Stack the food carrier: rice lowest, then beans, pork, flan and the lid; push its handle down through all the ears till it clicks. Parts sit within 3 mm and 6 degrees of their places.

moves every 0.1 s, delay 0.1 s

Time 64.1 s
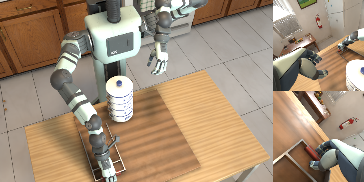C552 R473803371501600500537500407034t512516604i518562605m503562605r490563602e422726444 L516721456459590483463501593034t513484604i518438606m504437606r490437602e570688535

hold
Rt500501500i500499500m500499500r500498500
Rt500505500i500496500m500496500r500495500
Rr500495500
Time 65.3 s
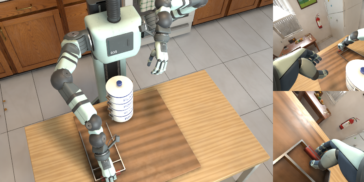C552 R473802371501600501537500407022t512519605i518552605m503554605r490553602e423726444 L516721456459590483463501593034t513484604i518438606m504437606r490437602e570688535

Rt500508500i500501500
Rt500504500
Rt501516495i500491497m500496498r500499500
Rt503530487i499482493m500491496r500497499
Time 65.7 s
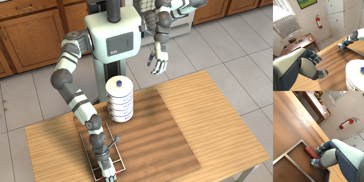C552 R473802371501600501537500407018t512523605i518552605m503554605r489553602e423726443 L516721456459590483463501593034t513484604i518438606m504437606r490437602e570688535

Rt505539479i499477489m500489495r500495499
Rt505537480
Ri499477489
Rr501495498
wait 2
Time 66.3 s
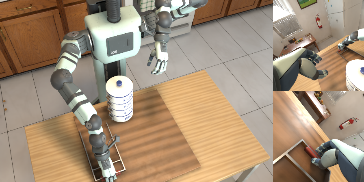C552 R473803370501600500537500407014t513525604i519551605m503552604r490552602e422726443 L516721456459590483463501593034t513484604i518438606m504437606r490437602e570688535

Rt506536481m501491497
Rr500496499
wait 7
R499491495496499499500
R498479490492498497500
R498464491488497495500e481489504
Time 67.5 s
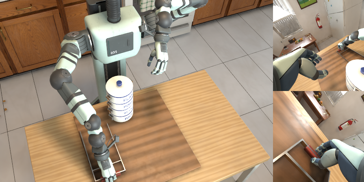C552 R472799368502600495539494408014t514525604i519551605m503551604r489551602e420725444 L516721456459590483463501593034t513484604i518438606m504437606r490437602e570688535

R499454497486496494500e474485507
R500447505485495494500t505536481e470483510
R502446512485495494500t504536481
R503447515485495494500
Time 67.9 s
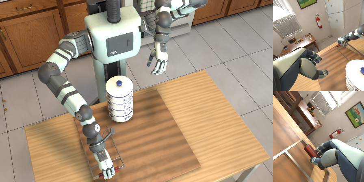C552 R473778368512596473543471415014t515525604i519551605m503551604r490550601e407717448 L516721456459590483463501593034t513484604i518438606m504437606r490437602e570688535

R503448516486495494500t502536481r500498499
R503448516486495493500
R503448516486496493500t501537481
R504448516487496493500
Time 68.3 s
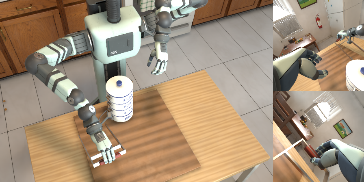C552 R474756374524586454545449427014t514525604i519551605m503551604r489551601e396711455 L516721456459590483463501593034t513484604i518438606m504437606r490437602e570688535

R505448516487496493500e484496510
R505448516487496493500e485498509
R505448517487496493500
R506449517487496493500
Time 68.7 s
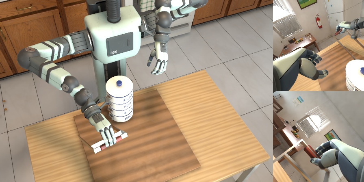C552 R477733379535572441542431441014t513524604i519551605m503551604r489551601e388710460 L516721456459590483463501593034t513484604i518438606m504437606r490437602e570688535

R507449518487496492500
R506450517487496492500
R507449518487496491500
R508450519487496491500
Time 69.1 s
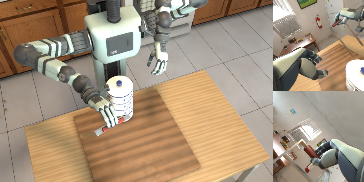C552 R480711386547555430536416458014t512524604i519550605m503551604r489551601e385708463 L516721456459590483463501593034t513484604i518438606m504437606r490437602e570688535

R509451520487496491500e500499501
R509451521487496491500
R509453521487496491500
R510452522487495490500
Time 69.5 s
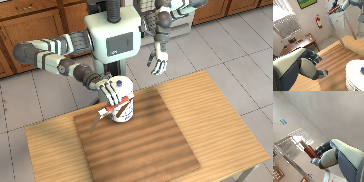C552 R484690394557533425526406478014t512524604i519550605m503551604r489551601e385706464 L516721456459590483463501593034t513484604i518438606m504437606r490437602e570688535

R511454523488495490500
R512461525488495490500
R513471527488495490500
R515488529489495491500
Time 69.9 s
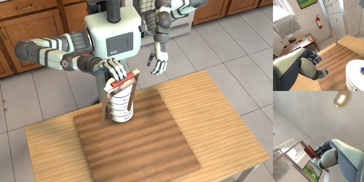C552 R489673404566511425512401497014t512524604i519550605m503551604r489551601e388704464 L516721456459590483463501593034t513484604i518438606m504437606r490437602e570688535

R516500530492495492500
R514503527496495496500
R511498522498496499500
R505496514
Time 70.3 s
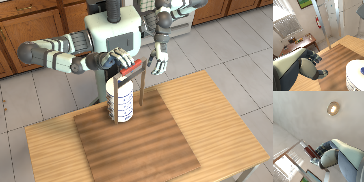C552 R496672415571500429505400505014t512524604i519550605m503551604r489551601e391704462 L516721456459590483463501593034t513484604i518438606m504437606r490437602e570688535

R501498506
hold
hold
hold
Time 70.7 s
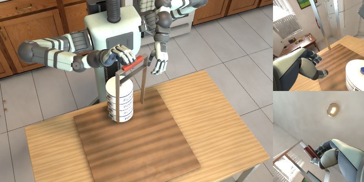C552 R496672416571500430505400505014t512524604i519550605m503551604r489551601e391704462 L516721456459590483463501593034t513484604i518438606m504437606r490437602e570688535

hold
B497501500
B486501500
B471500500
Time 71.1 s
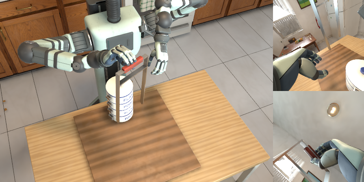C552 R496673416571501430505400505014t512524604i519550605m503551604r489552601e391704464 L516722457459590483463500593034t513484604i518438606m504437606r490437602e570688537

B457499500
B447500500
B442500500
B443500500
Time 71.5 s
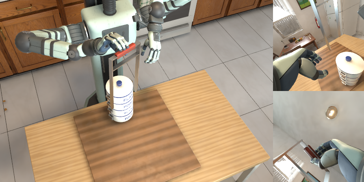C552 R486671439571500430505400506014t512524604i519550605m503551604r489551601e382704484 L507720479460590483463501593034t513484604i518438606m504437606r490437602e561688557

B449500500
B458500500
B471500500
B486500500
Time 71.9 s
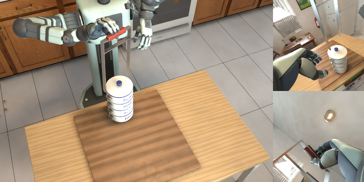C552 R480672455571500430505400505014t512524604i519550605m503551604r489551601e376704500 L500721495460590483463501593034t513484604i518438606m504437606r490437602e554688573

hold
hold
hold
hold
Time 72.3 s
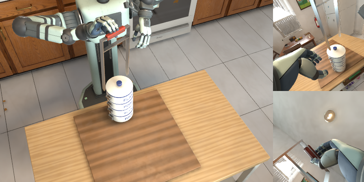C552 R480673454571501430505400505014t512524604i519550605m503551604r489551601e376704501 L501722494459590483463500593034t513484604i518438606m504437606r490437602e554688574

hold
hold
hold
hold
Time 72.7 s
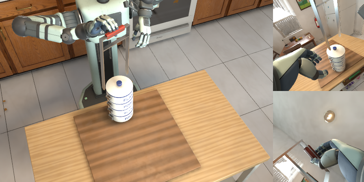C552 R480672456571500430505400505014t512524604i519550605m503551604r489551601e375704502 L500721496460590483463501593034t513484604i518438606m504437606r490437602e554688574

hold
R500505503501500499500
R500511505502500498500
R500515504503500498500
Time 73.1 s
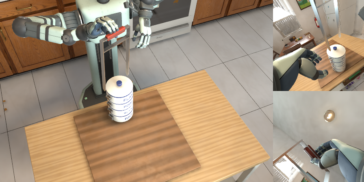C552 R480675456571500430504400503014t512524604i519550605m503551604r489552602e375705501 L500721496459590483463501593034t513484604i518438606m504437606r490437602e554688574

R501515503503500498500
R501514503502500498500
R501514502
R501508502501500499500
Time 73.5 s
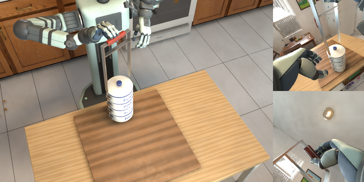C552 R480681456571501430501400500014t512524604i519550605m503551604r489552602e376707499 L500721495459590483463501593034t513484604i518438606m504437606r490437602e554688574

R500502502
hold
hold
hold
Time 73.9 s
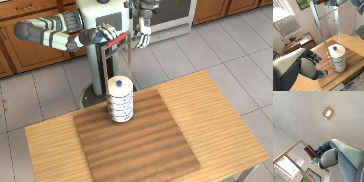C552 R480682457571501430501400499014t512524604i519550605m503551604r489552602e377707498 L500721496459590483463501593034t513484604i518438606m504437606r490437602e554688574

hold
R500499501
R499499500501500500500
R499502500502500499500
R499506501
R500510502
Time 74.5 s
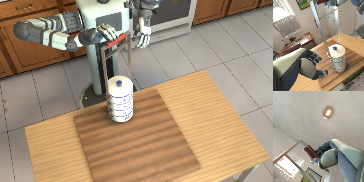C552 R480683456571502430500400498014t512524604i519550605m503551604r489552602e377708498 L500721496459590483463501593034t513484604i518438606m504437606r490437602e554688574

R500511501
R500511501
R500509502
R500505502
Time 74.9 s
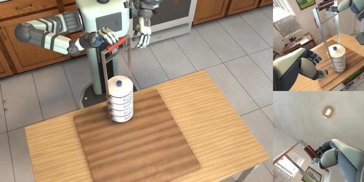C552 R480688456571502430500400497014t512524604i519550605m503551604r489552602e377710496 L500721495459590483463501593034t513484604i518438606m504437606r490437602e554688574

hold
hold
R501511502
R501522502
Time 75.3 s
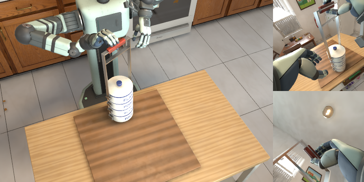C552 R480689456571501430500400498014t512524604i519550605m503551604r489552602e378711496 L500721496459590483463501593034t513484604i518438606m504437606r490437602e554688574

R500529501
R499530501
R499532501
R500531502e512524488
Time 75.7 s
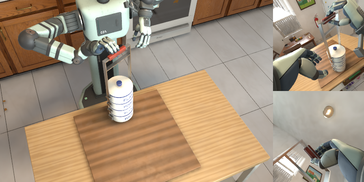C552 R480702456571502430500400498014t512524604i519550605m503551604r489552602e382718491 L500721495459590483463501593034t513484604i518438606m504437606r490437602e554688574

R501531502e509531488
R500531502e506537490
R499531501e501538492
R499531501e502539496
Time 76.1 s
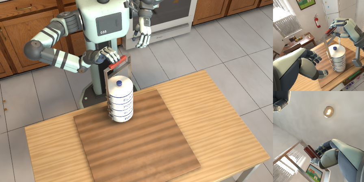C552 R480716456571502430500400498014t512524604i519550605m503551604r489552602e384733486 L500721496459590483463501593034t513484604i518438606m504437606r490437602e554688574

R500527502e501533497
R500522502e501527498
R500516502e502520499 L500499502
R500512501e502516500
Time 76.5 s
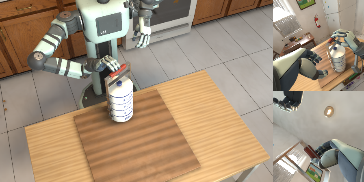C552 R480728456571502430500400498014t512524604i519550605m503551604r489552602e384745486 L500721496459590483463501593034t513484604i518438606m504437606r490437602e554688574

R500510501e502512500
R500509502e500512501
R500509502e501511501
R500511501500501501500e501511501
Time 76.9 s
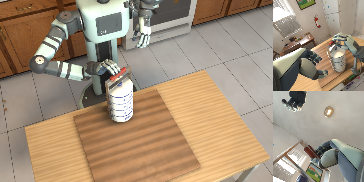C552 R480731457571501430499400498014t512525604i519551605m503552605r489553602e384749486 L500721496459590483463501593034t513484604i518438606m504437606r490437602e554688574

R500511500t506535482
Rt507533483i497474488m501488495r501493498
hold
Rt506532483
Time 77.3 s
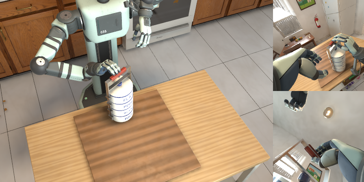C552 R480732457571500429499400500014t513528604i519554606m504555605r489555602e385751486 L500721496459590483463501593034t513484604i518438606m504437606r490437602e554688574

Ri497473487
hold
hold
R500503500
R500499500e496503502
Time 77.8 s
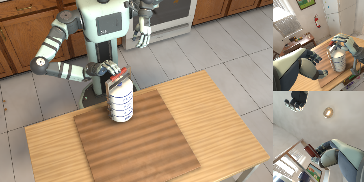C552 R480732456571500429500400500014t514528604i519554606m504554605r490555602e384751486 L500721496459590483463501593034t513484604i518438606m504437606r490437602e554688574

R500496501e496503502
R499494502e498501501
R498494502e497500501
Re497500501
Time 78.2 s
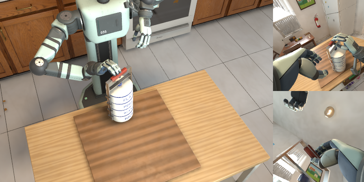C552 R481731456571502429501400498014t514524605i519550605m504551604r490551602e383752487 L500721495459590483463501593034t513484604i518438606m504437606r490437602e554688574

Ri498478489m500492496r500497499
hold
Rt505537482m500493497
hold
Rt504529488i499484493m500495498r500498499
R499499502t501511497i500494498m500498499r500499500
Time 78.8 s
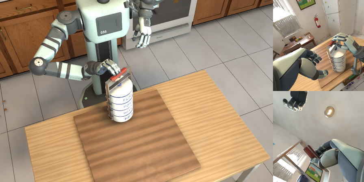C552 R481731456571502429501400498014t513523605i517549605m504550604r490551602e383752487 L500721495459590483463501593034t513484604i518438606m504437606r490437602e554688574

R499502502t501500500i501500500m500501500r500501500
Rt501500500i501501500
Ri500501500m500501500r500501500
Rt500500499i500501500m500501500r500502500
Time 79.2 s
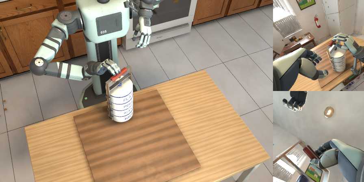C552 R480731456571501429500400498018t513521605i517551605m504552605r489552602e383752487 L500721496459590483463501593034t513484604i518438606m504437606r490437602e554688574

Rt500498500i500503500m500503500r500503500
Rt500495499i501507500m500507500r500507500
Rt499494500i501510500m500509501r500508500
Rt499497500i500507500m499507501
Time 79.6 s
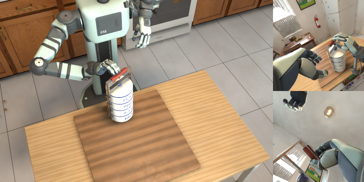C552 R480732456571502429500400498026t513518605i517556605m504557605r489557602e383752487 L500721496459590483463501593034t513484604i518438606m504437606r490437602e554688574

Ri500503500m499503500
R499500503t500501500
R492499509r500501500e491505504
R484499516e484509508
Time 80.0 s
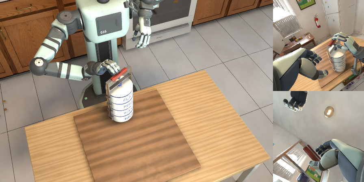C552 R480732457571502429500400498033t513516605i518561605m503562605r489562602e382753488 L500721496459590483463501593034t513484604i518438606m504437606r490437602e554688574

R479499522e480508510
R478499523e480507511
R480500521e481509512
R484499517e485507510
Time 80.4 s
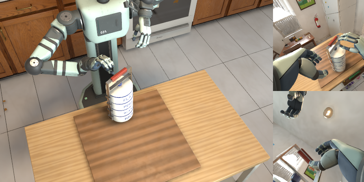C552 R471732465571502429501400498032t513517605i518561605m503562605r489562602e373757492 L500721496459590483463501593034t513484604i518438606m504437606r490437602e554688574

R491499510
hold
hold
hold
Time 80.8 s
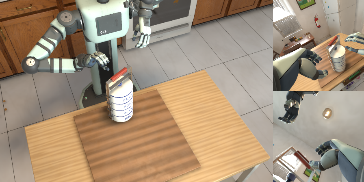C552 R468732469571502429501400498032t513517605i518561605m503562605r489562602e371758494 L500721496459590483463501593034t513484604i518438606m504437606r490437602e554688574

hold
hold
hold
hold
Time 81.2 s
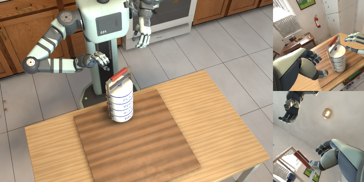C552 R468732469571502429500400498032t513517605i518561605m503562605r489562602e371758494 L500721496459590483463501593034t513484604i518438606m504437606r490437602e554688574

hold
hold
hold
hold
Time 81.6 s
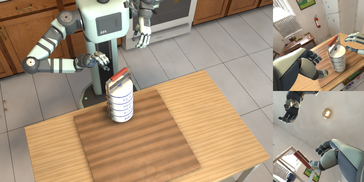C552 R468732469571502429500400498032t513517605i518561605m503562605r489562602e371758494 L500721496459590483463501593034t513484604i518438606m504437606r490437602e554688574

done
